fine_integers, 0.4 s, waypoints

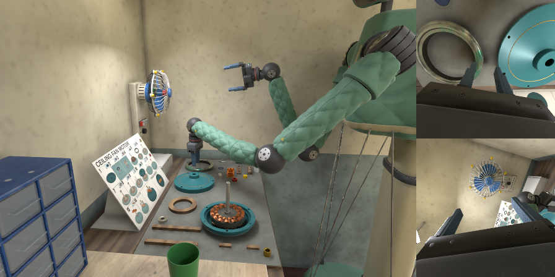R 702 0 1346, 98 11 -17, -10 -42 -90, 110. L 867 51 896, -1 0 -100, 4 100 0, 40. Base. Camera 402 1270 1403, 30 -92 -27, -95 -31 0
70154,32,134591,-16917,9648,-13284,11000,86674,5089,89625,-652,-31323,-68,4028,0,0,0

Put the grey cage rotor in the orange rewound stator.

70114,55,134617,-16921,9636,-13285,11000,87769,3582,89099,-123,-31406,19,4029,1,-12,-4
